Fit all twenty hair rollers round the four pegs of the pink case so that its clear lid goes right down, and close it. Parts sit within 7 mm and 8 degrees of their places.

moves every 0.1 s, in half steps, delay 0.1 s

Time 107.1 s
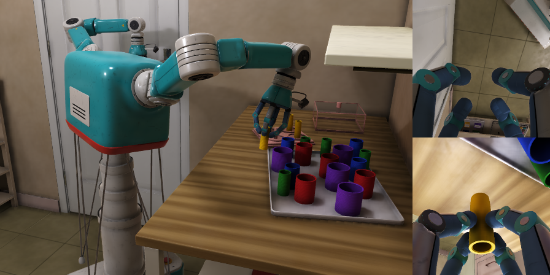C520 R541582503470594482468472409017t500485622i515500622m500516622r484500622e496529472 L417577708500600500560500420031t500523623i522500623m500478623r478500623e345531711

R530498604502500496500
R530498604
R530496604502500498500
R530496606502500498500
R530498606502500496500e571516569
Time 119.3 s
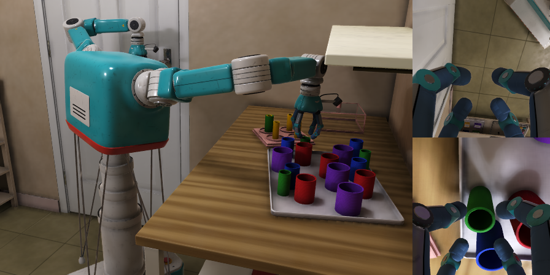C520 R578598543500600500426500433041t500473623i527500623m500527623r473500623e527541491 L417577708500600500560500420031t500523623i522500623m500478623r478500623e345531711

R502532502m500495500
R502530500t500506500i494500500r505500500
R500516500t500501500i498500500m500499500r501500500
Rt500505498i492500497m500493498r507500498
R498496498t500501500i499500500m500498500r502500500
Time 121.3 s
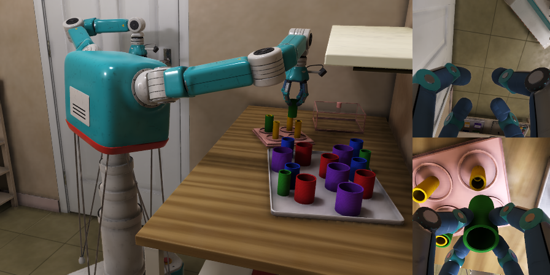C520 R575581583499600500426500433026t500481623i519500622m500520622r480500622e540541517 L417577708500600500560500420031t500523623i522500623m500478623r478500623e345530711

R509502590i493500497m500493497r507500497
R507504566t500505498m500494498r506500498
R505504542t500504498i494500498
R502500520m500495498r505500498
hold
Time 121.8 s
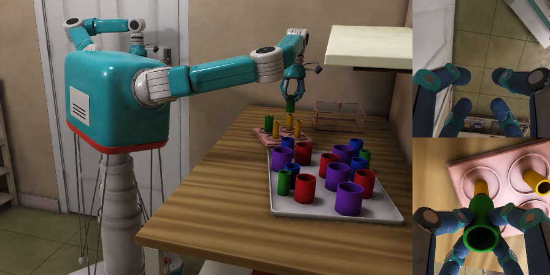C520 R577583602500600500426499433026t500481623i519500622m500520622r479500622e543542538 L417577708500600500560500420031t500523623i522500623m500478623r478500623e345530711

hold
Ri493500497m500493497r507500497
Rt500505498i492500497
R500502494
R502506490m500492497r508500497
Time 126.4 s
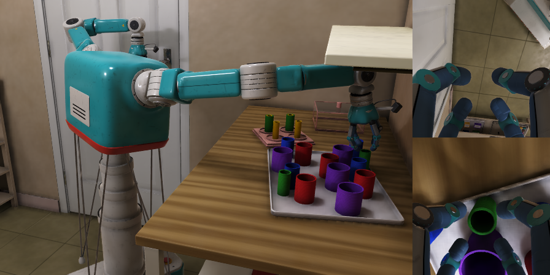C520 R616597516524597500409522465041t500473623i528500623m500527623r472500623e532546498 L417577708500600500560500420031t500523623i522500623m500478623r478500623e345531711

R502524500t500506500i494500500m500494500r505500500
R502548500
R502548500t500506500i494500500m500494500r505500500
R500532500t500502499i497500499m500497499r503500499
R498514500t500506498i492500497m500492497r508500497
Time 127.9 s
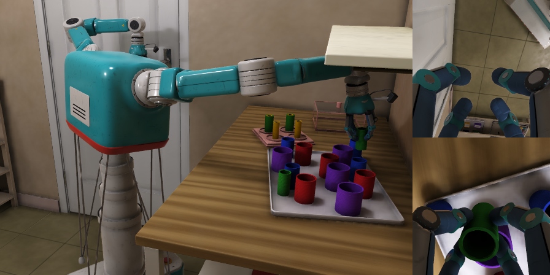C520 R613590519524597500409522465026t500480622i519500622m500520623r480500622e531544497 L417577708500600500560500420031t500523623i522500623m500478623r478500623e345531711

R431498577m500490496
R427498581500500502500i493500497m500491496
R425496583t500505498i494500498m500492497r506500498
R425492583500500504500t500504498i495500498m500494497r505500498
R427486579i496500499m500494498r504500499
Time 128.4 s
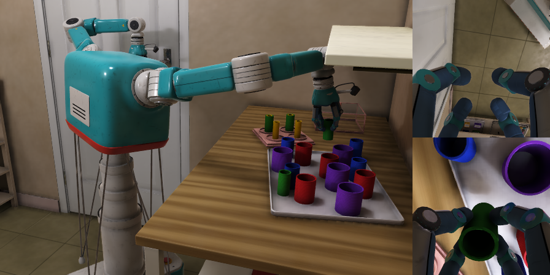C520 R595590540523597500409521465026t500480623i519500622m500520623r480500622e527540492 L417577708500600500560500420031t500523623i522500623m500478623r478500623e345531711

R427474575t500503499i497500499m500495498r503500499
R427466573i496500498m500494497r504500498
R429476577500500502500t500504498i495500498m500493497r505500498
R431490581e523496536
R437502579500500504500t500505498e525496540
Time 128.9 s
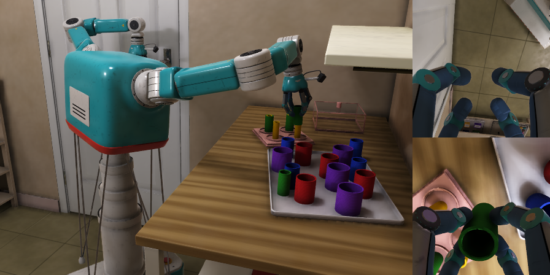C520 R573584563521598500409520465027t500480623i520500622m500520622r480500622e530539496 L417577708500600500560500420031t500523623i522500623m500478623r478500623e345531711

R445504571t500506497i492500497m500490496r508500496
R459504551t500508497i490500496m500488495r510500496
R473504532m500487495r511500496
R486502516t500508497i490500496
hold
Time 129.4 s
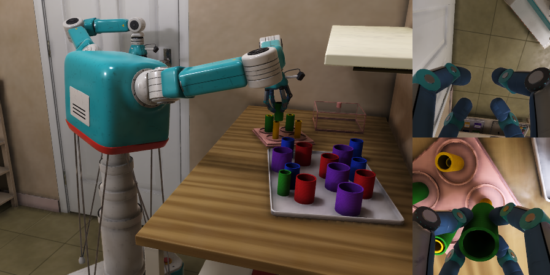C520 R562586577520598500408519465026t500481622i519500622m500520622r480500622e535539506 L417577708500600500560500420031t500523623i522500623m500478623r478500623e345530711

Rt500507497i491500497m500489495r509500496
Rt500506498i493500498m500491496r507500497
R498498498t500504498i495500498m500493497r505500498
R496500500502500504500i496500498r504500498
R494502500502500506500t500503499i497500499m500495498r503500499
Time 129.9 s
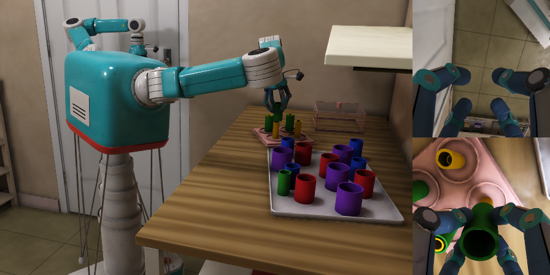C520 R561586578519598500408518465026t500480623i519500623m500520623r480500622e535539506 L417577708500600500560500420031t500523623i522500623m500478623r478500623e345530711

R496502500m500494498
R498506498t500505498i494500498m500491496r507500497
R498516498
R498528498m500492497r506500498
R500548500i495500498m500493497r505500498
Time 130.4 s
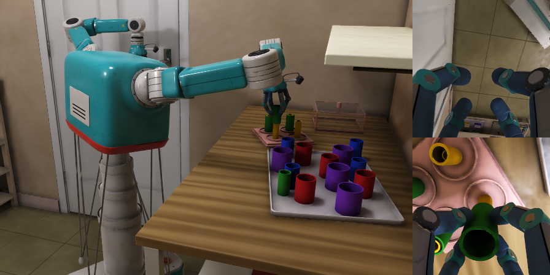C520 R560590577517599501408516465026t500480623i520500623m500520623r480500622e535540506 L417577708500600500560500420031t500523623i522500623m500478623r478500623e345530711

R500564500
R500558498
R500540498m500492497r506500498
R500518500
R498504500
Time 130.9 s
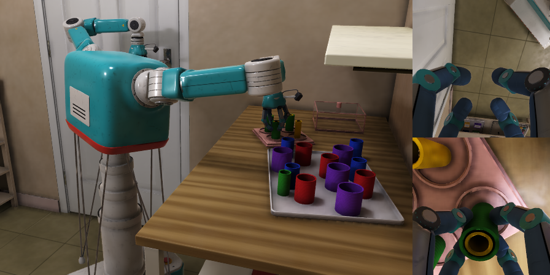C520 R560603577517599501408516465026t500480623i520500623m500520623r480500622e536545505 L417577708500600500560500420031t500523623i522500623m500478623r478500623e345530711

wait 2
R500498498t500504499i496500499m500494498r505500499
R500496498t500501499i499500499m500498499r502500499
R500494498t500499500i501500500m500501500r499500500
R500490500t500498500i502500500m500502500r498500500
R500478500t500497500i503500500m500503500r497500500
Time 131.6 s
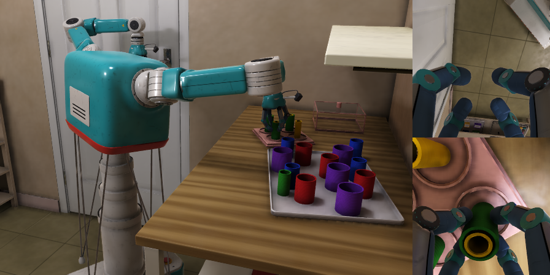C520 R560603577517599501408516465028t500479623i520500623m500521623r479500622e536545505 L417577708500600500560500420031t500523623i522500623m500478623r478500623e345530711

R498466500t500496500i504500500m500504500r496500500
R498452500t500495500i505500500m500505500r496500500
R498444498i505500500r496500500
R498454494500502504500m500503500
R498472486498502508500
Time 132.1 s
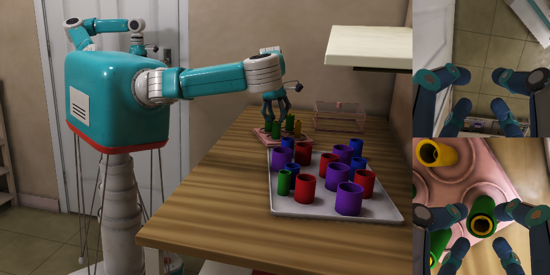C520 R560594577517599501408516465039t500474623i526500623m500526623r474500623e536542505 L417577708500600500560500420031t500523623i522500623m500478623r478500623e345530711

R495488464494504510500
R493496442494504512500
R491502420494504512500
R488504404494506512500
R486502398494506514500
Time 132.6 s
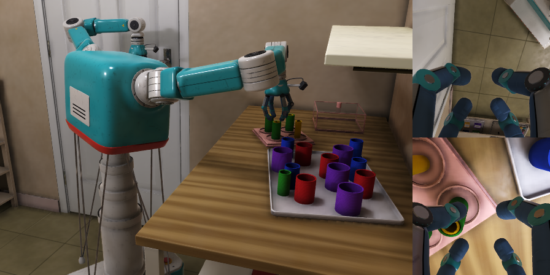C520 R559591565508600497406506468041t500473623i528500623m500528623r473500623e531540498 L417577708500600500560500420031t500523623i522500623m500478623r478500623e345530711

R486502396494504514500
R488504394494504514500
R488504394494506514500
R488502396494506514500
R486502396494504512500
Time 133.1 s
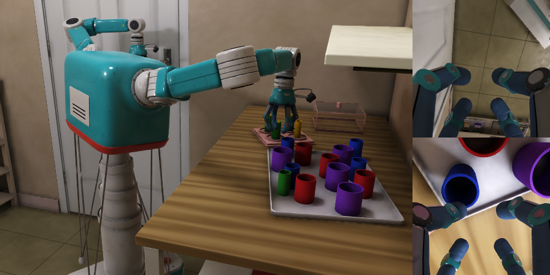C520 R556592537495599491404492473041t500473623i528500623m500528623r473500623e516535482 L417577708500600500560500420031t500523623i522500623m500478623r478500623e345530711

R488502396494504512500
R488504396494506514500
R488504396492506514500e462494481
R488504396492504514500
R488502398494504512500
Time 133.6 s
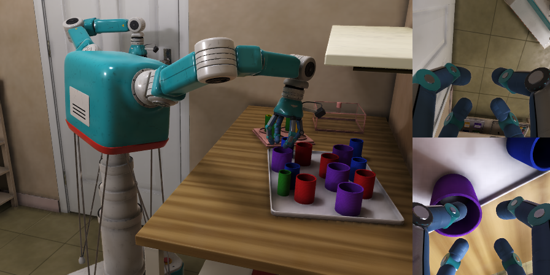C520 R553594508482597486405479478041t500473623i528500623m500528623r473500623e503531475 L417577708500600500560500420031t500523623i522500623m500478623r478500623e345531711

R488502398494504512500
R488502404494504512500
R491502416494506512500
R493502440494504510500
R495500462494502508500
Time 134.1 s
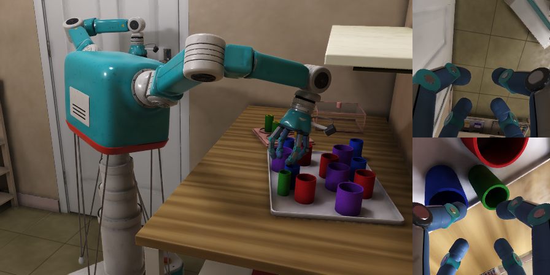C520 R551595482470594482407467484041t500473623i528500623m500528623r473500623e498529473 L417577708500600500560500420031t500523623i522500623m500478623r478500623e345531711

R498498480
hold
R500498500500500500500
hold
R500506500t500503500i497500500m500496500r503500500
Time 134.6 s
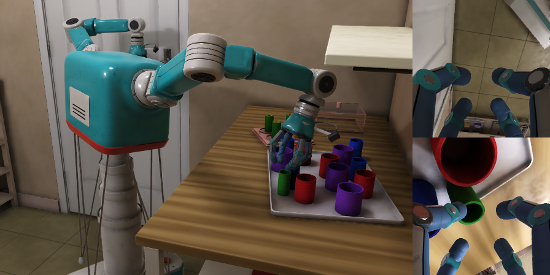C520 R550595477466592480408463486041t500473623i528500623m500528623r473500623e498529473 L417577708500600500560500420031t500523623i522500623m500478623r478500623e345531711

R502538500t500504500i496500500m500495500
R504570502t500504500r503500500
R504566502t500504500i496500500m500496500r504500500
R502542500i496500500m500497500
Rt500499500i499500500m500499500r500500501
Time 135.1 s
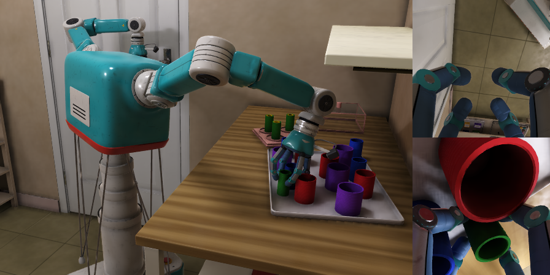C520 R551608477466592480408462486032t500478623i523500623m500523623r477500623e502531474 L417577708500600500560500420031t500523623i522500623m500478623r478500623e345531711

R500498500t500503498i495500498m500493497r504500498
R500482500t500506497i491500496m500488495r509500496
R498466500t500508497i489500495m500487494r511500495
R498444500m500490496
R498428500i492500497r508500497e482496492
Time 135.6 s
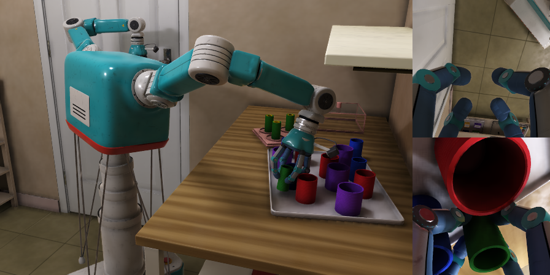C520 R551604477466592480408463485027t500479622i520500621m500520622r480500621e502531474 L417577708500600500560500420031t500523623i522500623m500478623r478500623e345531711

R494430504500502500500t500507497
R484444514
R467466535500502500500
R453482555502504498500
R457486569
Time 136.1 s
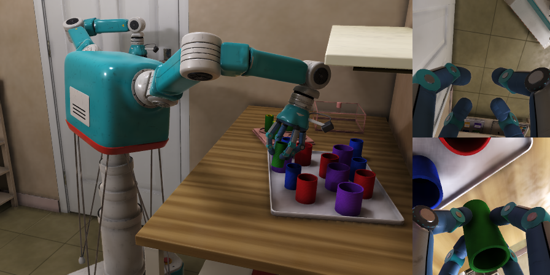C520 R546590482466592480408463487027t500479622i520500621m500520622r480500621e496528472 L417577708500600500560500420031t500523623i522500623m500478623r478500623e345531711

R477484578500504500500
R507488588500504500500
R534494595
R546496597502504498500
R548498597
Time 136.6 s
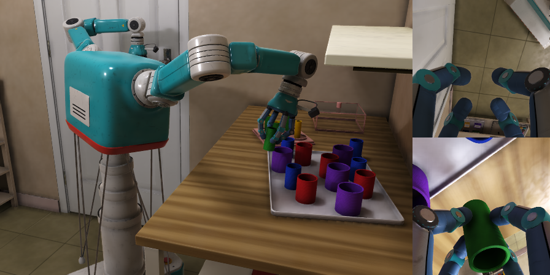C520 R544588503467593482407465489027t500479622i520500621m500520622r480500621e500529474 L417577708500600500560500420031t500523623i522500623m500478623r478500623e345531711

R548498597502504498500
R548498597
R548496595500502498500e577528559
R546496595500504498500i492499497m500491497r508499497
R548496599i492499497r508499497
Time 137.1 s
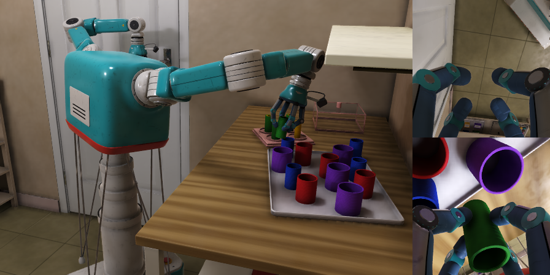C520 R558588532468593484406466492027t500479622i520500621m500520622r480500621e522538487 L417577708500600500560500420031t500523623i522500623m500478623r478500623e345531711

R548500597502504498500i492499497r508499497
R548498597i492499497r508499496
R546498597502502498500i492499497r508499496e545504591
R546498597502504498500i492498497r508498496e536486597
R546496597i492498497r508498497e528478606
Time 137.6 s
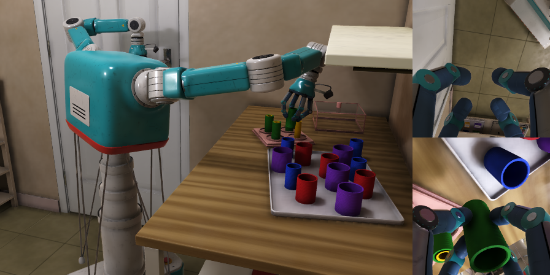C520 R569588557468594486406467495027t500479622i520500622m500520622r480500621e538544510 L417577708500600500560500420031t500523623i522500623m500478623r478500623e345530711

R543496589500504496500i492498497r508498497
R537496577i492498497r508498497
R527498558502502498500i492498497r508498497
R519498538502502498500i492498497r508498497
R508496518i492498497r508498497
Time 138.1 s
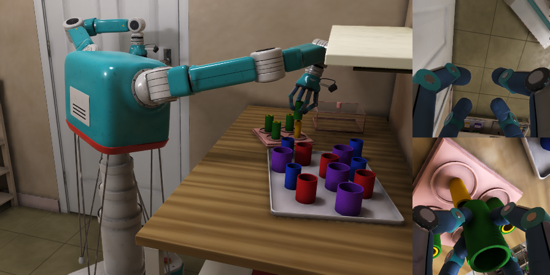C520 R580588581469594487405469497027t500479622i520500622m500520622r480500621e543542536 L417577708500600500560500420031t500523623i522500623m500478623r478500623e345531711

Ri492498497r508498497
Ri492498497r508498497
Ri492498497r508498497
R500498498500500498500i492498497r508498497
R498502494504500492500i492498497r508498497
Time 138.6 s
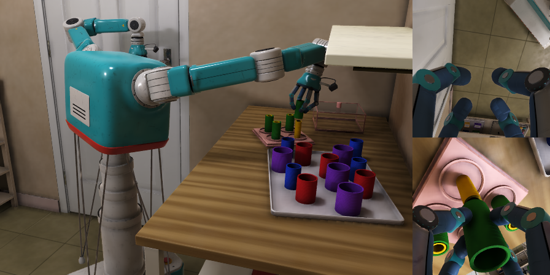C520 R581588582470595488405469498027t500479622i520500622m500520622r480500622e543542539 L417577708500600500560500420031t500523623i522500623m500478623r478500623e345531711

R496504490506500486500i492498497r509498496
R496506490504500488500i492498497r509498496
R498508496t500508497i492498497r509498496
R500518500i492498497m500492497r508498497
R500530500i492498497r508498497
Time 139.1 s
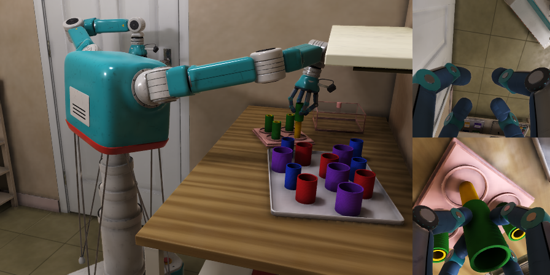C520 R581590581477597490403477497027t500480622i520500622m500520622r480500621e543542533 L417577708500600500560500420031t500523623i522500623m500478623r478500623e345531711

R500548500i492498497r508498497
R500562500i492498497r509498496
R500558500i492498497r509498496
R500542500i492498497r509498496
R500518500i492498496r509498496
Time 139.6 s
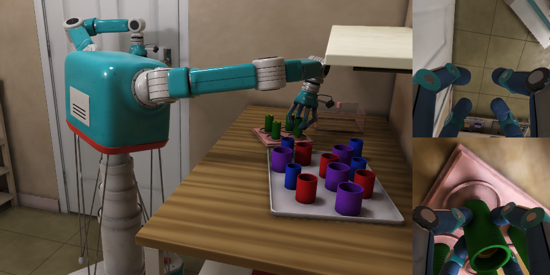C520 R581604581477597490403477497027t500480622i520500622m500520622r480500621e544548532 L417577708500600500560500420031t500523623i522500623m500478623r478500623e345531711

R500504498i492498496r508498496
Ri492498497r508498497
Ri492498497r508498497
Rt500506497i494498497m500493497r507498497
Rt500502499i498499499m500497499r503499499
R498496500t500499500i501500500m500501500r499500500
R498494500t500498500i502500500m500502500r498500500
R500490500t500497500i503500500m500503500r497500500
R500478498t500496500i504500500m500504500r496500500
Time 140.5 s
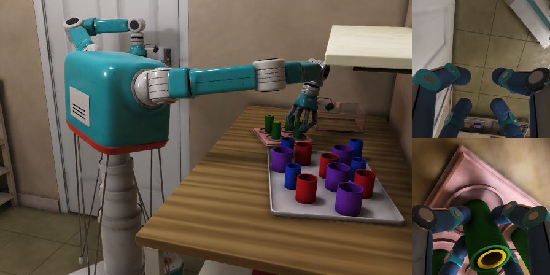C520 R581606581477597490403477497031t500478622i522500622m500522622r478500622e544549532 L417577708500600500560500420031t500523623i522500623m500478623r478500623e345531711

R498466498t500492501i508500501m500509501r492500501
R496450498t500493501i508500501r492500501
R496438494t500494500m500507500r493500501
R486442470502502498500t500497500i504500501
R473460444502504494500m500502500
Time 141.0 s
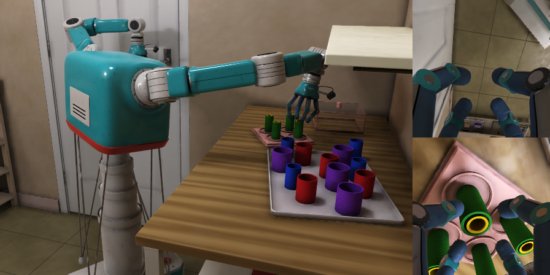C520 R581594580478597490403477497048t500469623i530500623m500531623r470500623e544545532 L417577708500600500560500420031t500523623i522500623m500478623r478500623e345531711

R463478419504508490500
R454492407504510486500
R452502401506508484500
R452508403506508486500
R455516411504510486500
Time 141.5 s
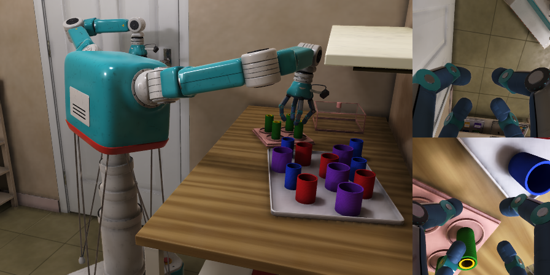C520 R572591559488599495401488502050t500468623i532500623m500532623r468500623e534539504 L417577708500600500560500420031t500523623i522500623m500478623r478500623e345531711

R461524423504510486500
R473524444504506488500
R483520464504504490500
R492512484
R496502494500502500500
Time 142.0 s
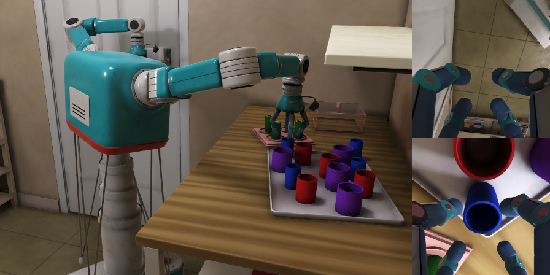C520 R564597541500600500400500509050t500468623i532500623m500532623r468500623e519536484 L417577708500600500560500420031t500523623i522500623m500478623r478500623e345531711

R500498500
hold
hold
hold
R500516500t500504500i495500500m500495500r504500500
R502534498
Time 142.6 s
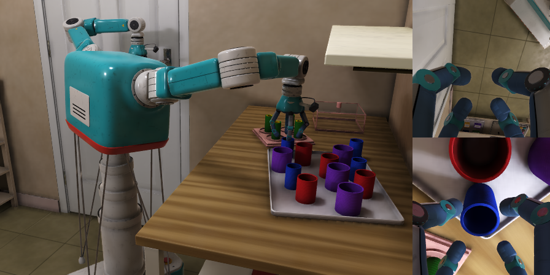C520 R564597541500600500400500510050t500468623i532500623m500532623r468500623e518536484 L417577708500600500560500420031t500523623i522500623m500478623r478500623e345531711

R502530498t500504500i495500500m500495500r504500500
R500514500t500504500i497500500m500496500r504500500
R498502500t500504499i493500498m500494498r505500499
R498496500t500502500i499500500m500498500r502500500
R500482498t500504499i492500497m500493498r506500498
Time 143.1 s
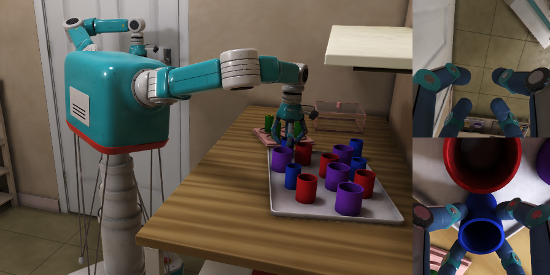C520 R564603541500600500400500510038t500474623i525500623m500526623r474500623e519537484 L417577708500600500560500420031t500523623i522500623m500478623r478500623e345531711

R500464500t500510497i485500494m500485495r514500495
R498440500t500513494i479500490m500480491r520500491
R498424500t500511495i483500493m500484493r516500493
R502424510t500508497i487500495m500487495r512500495
R506434526t500506498i489500496m500489496r510500497
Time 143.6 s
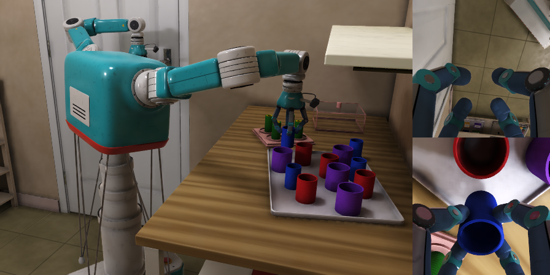C520 R564592541500600500400500510034t500476622i523500622m500523622r476500622e518536484 L417577708500600500560500420031t500523623i522500623m500478623r478500623e345531711

R511454552m500490496e535494537
R517472574t500506498i490500497m500491497r509500497
R521486592t500505498i491500497m500492497r508500497
R526496602i492500497m500493497r507500497
R526496606t500504499i493500498m500493498r507500498
